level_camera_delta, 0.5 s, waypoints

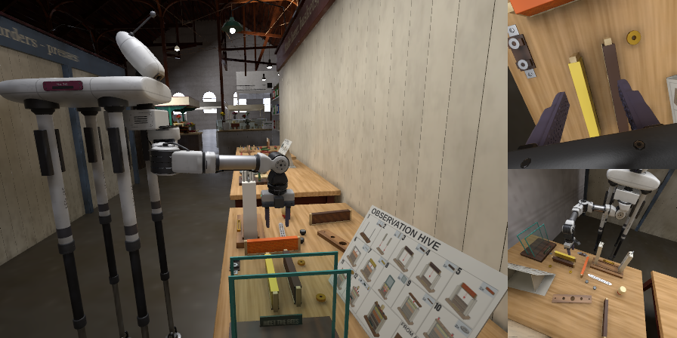R 73 370 879, -1 100 7, 100 1 5, 58. Base. Camera 560, -1 19 98, 100 3 0

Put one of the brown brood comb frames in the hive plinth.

R536583420492500499497
